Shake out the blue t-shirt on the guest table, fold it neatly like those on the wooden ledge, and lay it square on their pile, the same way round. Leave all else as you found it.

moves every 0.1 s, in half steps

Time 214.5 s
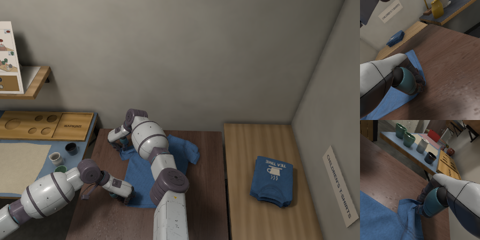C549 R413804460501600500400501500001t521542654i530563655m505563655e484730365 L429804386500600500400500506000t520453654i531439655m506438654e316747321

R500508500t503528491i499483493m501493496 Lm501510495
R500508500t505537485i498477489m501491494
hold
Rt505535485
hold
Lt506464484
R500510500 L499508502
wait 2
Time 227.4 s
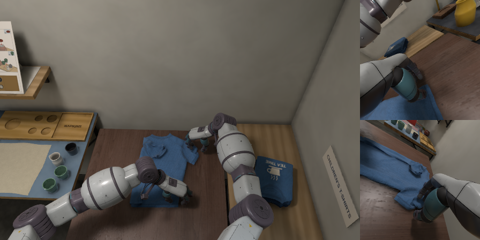C549 R514799456499600499407499537041t522528653i530588654m506589654e554734341 L489799383500600499400500505036t522470654i530414655m506413655e363753340

R499538502 L502534501
R500520500 L499518502
hold
L500500500
L501500498
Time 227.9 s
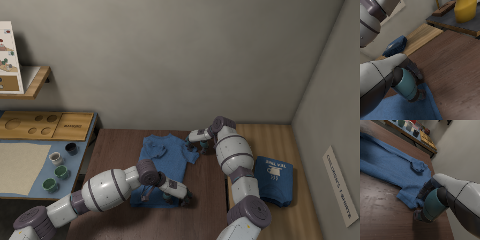C549 R514803456499600500407499537041t522528653i530588654m506589654e553737341 L489802384500600500400500505036t522470654i530414655m506413655e363754339

hold
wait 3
R500502500 L500502500
R500506500 L500506500
R500508500 L500508500
R500508500 L500508500
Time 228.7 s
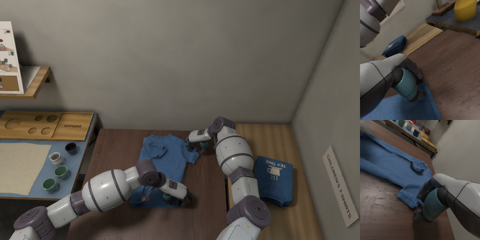C549 R514804456499600500407499537041t522528653i530588654m506588654e552737341 L489803384500600500400500505036t522470654i530414655m506413655e363754339

R500508500 L500508500
Lt499500500
hold
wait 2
Rt500503500i500498500m500498500 Lt500497500i500503500m500503500
Rt500505500i500496500m500496500 Lt500494500i500505500m500505500
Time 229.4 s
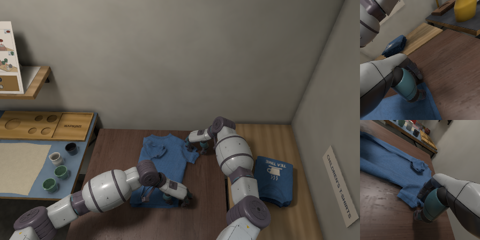C549 R514804456499600500407499537040t521527653i530588654m506588654e552737341 L489803383499600500400499505036t521470653i530414655m506414655e363754339

Rm500496500 Lm500505500
Rt500506500i500496500m500496500 Lt500494500i500505500m500505500
Rt500506499i500496500m500496500 Lt500495500i500505500m500505500
Ri500496500m500496500 Lt501494500i500505500m500505500
Rt500506499i500496500m500496500 Lt501494500i500505500m500505500
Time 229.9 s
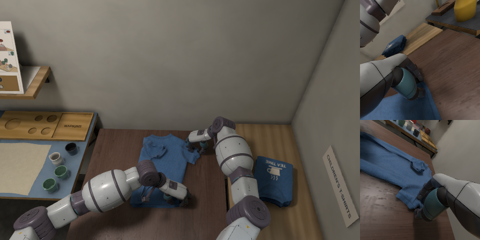C549 R514804456499600500407499536028t521534653i530582654m506582654e552737341 L489803384499600500400499505021t521464654i530422655m506422655e363754339

Rt500503500i500496500m500496500 Lt501493500i500505500m500505500
Rt500502500i500496500m500496500 Lt500493499i500505500m500505500
R503510500t500502500i500496500m500496500 Lt500493499i500505500m500505500
Rt500503500i500496500m500496500 Lt500493500i500505500m500505500
Ri500496500m500496500 Lt501495500i500506500m500506500
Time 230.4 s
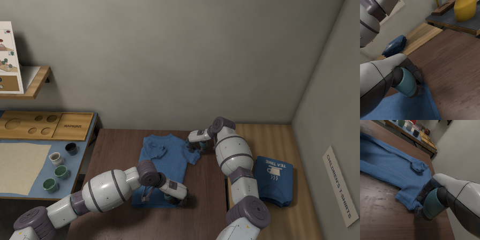C549 R514804456499600500407499537019t521537653i530577654m506576654e552737341 L489803384499600500400499505006t520456653i530430655m506429655e363754339

Rt500503500i500495500m500496500 Lt501495500i500506500m500506500
Rt500503500i500495500m500496500 L502508501t501493500i500506500m500506500
Rt500504500i500495500m500496500 Lt501493499i500506499m500506499
Ri500495500m500496500 Lt502488496i499508497m500504498
R504510501t500504500i500495500m500496500 Lt503474490i499517493m501509495
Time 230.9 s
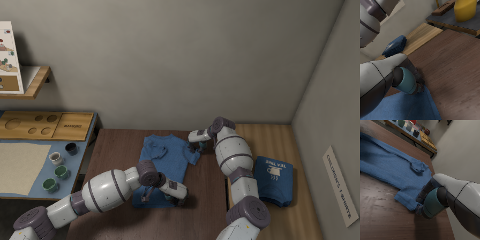C549 R514804456499600500407499536008t522542653i530571655m506570654e552737341 L489803384500600500400500505000t521454654i530435655m506437655e363754339

Rt500504500i500494500m500496500 Lt505463484i498524489m501512494
Rt500504500i500494500m500495500 Lt505463484i498525489
Rt500505500i500499499m500495500
R504510501t500505500m500495500
Rt500506500m500495500
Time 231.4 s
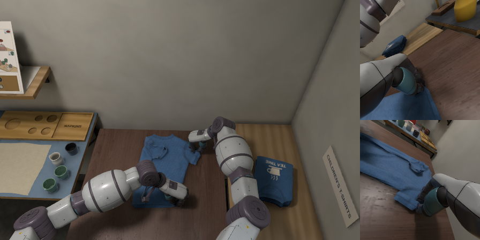C549 R514804456499600500407499537000t522546654i530567655m506564655e552737341 L489803384500600500400500505000t521453654i530436655m505438654e363754339

Rt500506500
Rt499507499m500499499
Rt500507498i500496499m500497499
Rt501520493i499488496m500493497
Rt503530487i499480492m501488494
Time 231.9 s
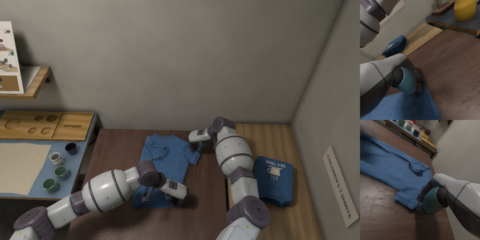C549 R514804456499600500407499536000t522548654i529568655m505562655e552737341 L489803384500600500400500505000t521453654i530436655m505438654e363754339

R502508501t503535484i499478490m501488493
hold
hold
R502510501
Rm503491495
hold
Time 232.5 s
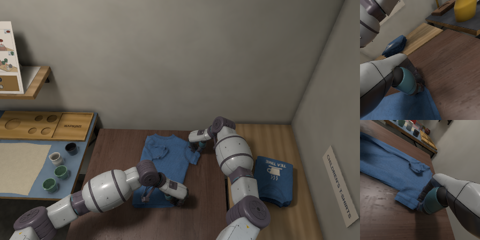C549 R514804456499600500407499537000t521549654i528568654m505560653e552737342 L489803384500600500400500505000t521453654i530436655m505438654e363754339

R502508501m502490495
L500510500
R500510500
L500508500
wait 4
R502508501
hold
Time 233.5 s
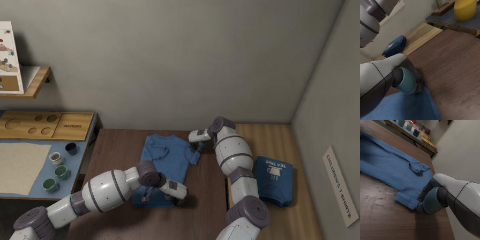C549 R514804456499600500407499536000t521549654i528568654m504558653e552737342 L489803383500600500400500505000t521453654i530436655m505438654e363754339

hold
R502510501
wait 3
R502504501 L499504502498502499500
R502498501 L499502502500502497500
R502488501501500498500 L499496502499500494500
R500478503 L497490500500500493500
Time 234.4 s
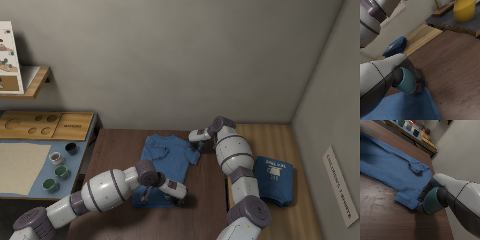C549 R514802456500600500407500537000t521549654i528568654m504558653e553737341 L489803384502600500400502505000t521453654i530436655m505438654e362755339

R499472504500498497500 L496488499499500492500
R496474505498496496500 L494488501499500492500
R492476507498494493500 L494486501500500490500
R491478508498494493500 L492490501500500490500
R491480508498494496500 L494492498500500490500
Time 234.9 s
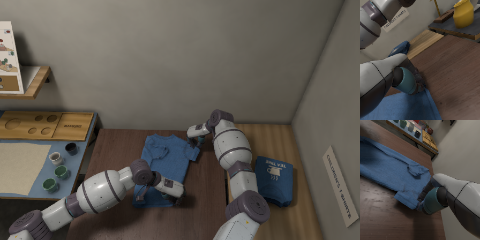C549 R513796458504600499406504533000t521549654i528568654m504558653e551733344 L488800384510599499401510506000t521452654i531436655m505438654e359757336

R494486508498496496500 L496494499
R496494505 L498498499500500497500
hold
L500502500
hold
hold
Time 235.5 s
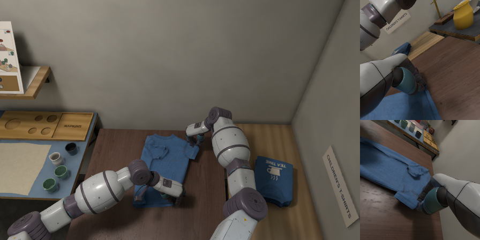C549 R513794459505600498405506531000t521549654i528568654m504558653e550731346 L488799384512599499401512506000t521451654i531436655m505438654e357758335

R494494501500500497500 L496498499501500496500
R486484502498498493500 L492494501500500490500
R475474504497496490500 L484490501499500484500
R468470503495496486500 L482486501499500482500
R463472503495496484500 L477490501500500480500
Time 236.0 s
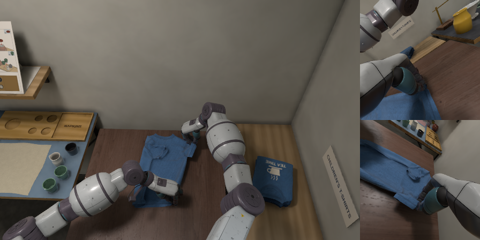C549 R508789459513599496405514529000t521549654i528568654m504558653e547729349 L485797384523597498403523506000t521451654i530436655m505438654e353761332

R460478503495496484500 L479492502500500480500
R455484504496496485500 L480496500499500482500
R455488504496496485500 L480496500499500482500
R452488502496496485500e468480523 L480498500499500482500
R452492502496498485500 L479498502499500482500
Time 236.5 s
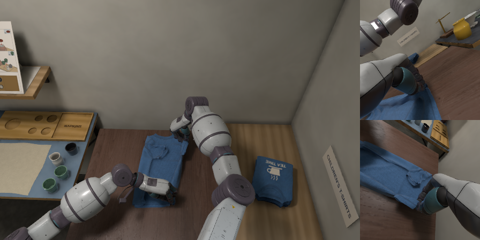C549 R497786460527596493407528525000t521549654i528568654m504558653e539724355 L481795384539592498408539505000t520452654i530436655m505438654e347767324

R452494502496498485500 L477500501499500482500
R452500502496498485500 L477502501499500482500
R453504503496498485500 L479506502499500482500
R453510503496500485500 L479506502499500482500e489522472
R456518502495500486500 L477508501500500483500
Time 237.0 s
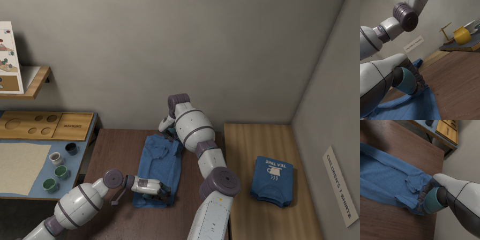C549 R486787461540591490412541523000t521549654i528568654m504558653e528722360 L476795384554584497416554505000t520451654i531436655m505438654e344773316

R456522502498500486500 L477512501499500484500
R458524504498500486500 L479512502499500484500
R459526502498500486500 L480512500499500484500
R463528503497500488500 L482512501499500487500
R467532501498500489500 L483514500500500490500
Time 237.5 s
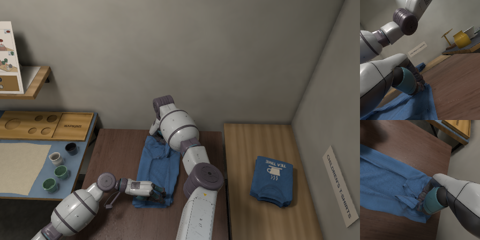C549 R476793461550586487417551521000t521549654i528568655m504558653e514722365 L471798385564577496423564504000t520451654i530436655m505438654e343779308

R474528501499500492500 L487510501499500492500
R483520500499500494500 L493508500499500494500
R490510500 L497502500
hold
L500502500500500500500
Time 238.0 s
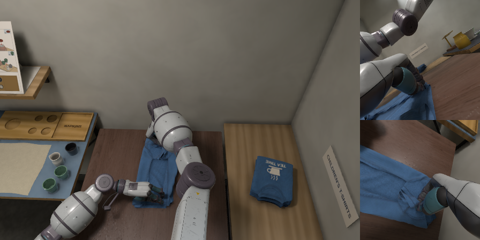C549 R473796462553584486419554521000t521549654i528568655m504558653e508723366 L469799385567574496426567504000t520451654i530436655m505438654e344781306

L500502500
hold
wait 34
R497498500500500497500 L497500500
R494496501 L496498499
R486494502498500496500 L493498500
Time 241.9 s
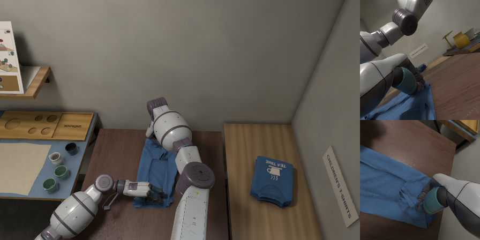C549 R472796462554583486419555521000t521549654i528568655m504558653e507722366 L469799385567574496426567504000t520451654i530436655m505438654e343781306

R483494503498500496500 L492498501
R479494502499498494500 L490500500
R482498501499500494500 L490500500
R482500501499500494500 L490500500
R480502503 L490500500
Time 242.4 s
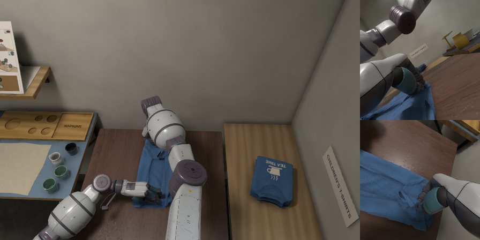C549 R468795462557581485422559520000t521549654i528568655m504558653e500721367 L467799385567574496426567504000t520451654i530436655m505438654e342781305

R483502503500500497500 L492502501
R487504501500500497500 L494502501
L497500500
hold
hold
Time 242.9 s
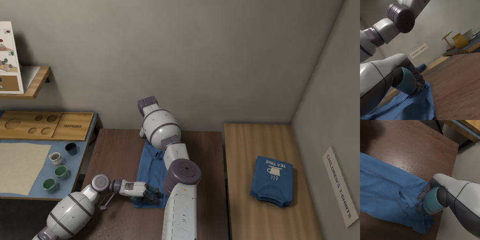C549 R465796463558580485423560520000t521549654i528568655m504558653e496720368 L465799385567574496426567504000t520451654i530436655m505438654e341781305

hold
hold
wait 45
R497500500 L497500500
Rt503525489i501485493m502497497 L497498500t504474489i498516493m501505496
R497498500t501503496i502501498m502513500 L497498500t502496496i499495499m501490499
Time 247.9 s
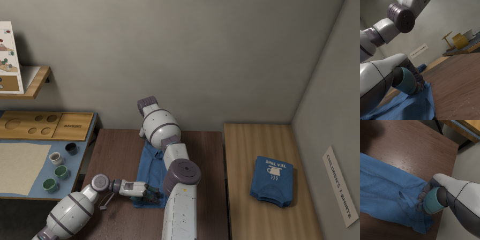C549 R465796463558580485423560520000t522549653i529568654m504559653e496720368 L465799385567574496426567504000t520451654i529436655m505437654e341781304

R496496499t500484500i502515500m501524502 L496496499t501515499i500481500m500476502
R494496501t499479500i501518500m500526502 L494496501t502520500i501480500m501480500
R494498501t499478501i500518501m501519501 L494496501t501522501i501480499m500484500
R494498501t500490500i500508500m501508500 Lt500510500i500491499m500494499
R496496499t500498500i500501500m501501500 L497496500t500502500i500497500m500498500
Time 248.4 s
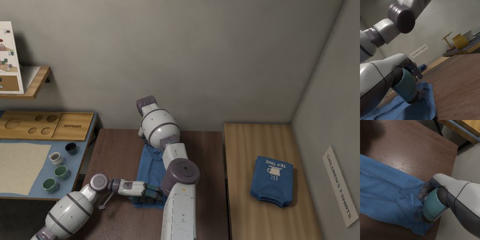C549 R464795463558580485423560520039t521528653i530588654m506587654e495720368 L464798385567574496426567504038t521471653i530413654m506413654e340780304

R497496500m500499500 L498496499
R497496500 L497496500i500501500
R496496499 L498496499i500501500
R496494499 L497494500
R497496500
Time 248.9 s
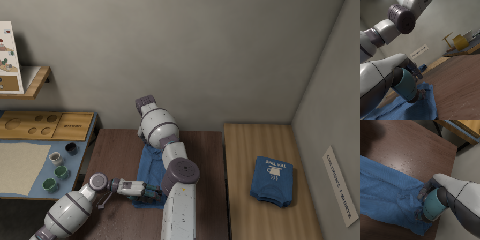C549 R463794463558580485423560520037t521529653i530586654m506586654e495719368 L463797385567574496426567504036t521470653i530414655m506414654e340780304

R499496502
L500500500
hold
hold
R488488499500502503500e506490502 L488490499500498503500e480488503
R478474499502502507500 L476478499500496507500
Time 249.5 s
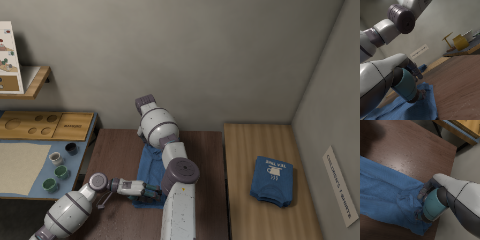C549 R462793463558580485422560520037t521529653i530586654m506586654e495718368 L463796385566575496425566504036t521470653i530414655m506414654e338779305

R476458499503504512500 L463466503499492514500
R481456496504508515500 L460462500499490519500
R496458492505512516500 L462464497499484519500
R511464486505514516500 L469466495499478519500
R526468475506516519500 L475470494496476519500
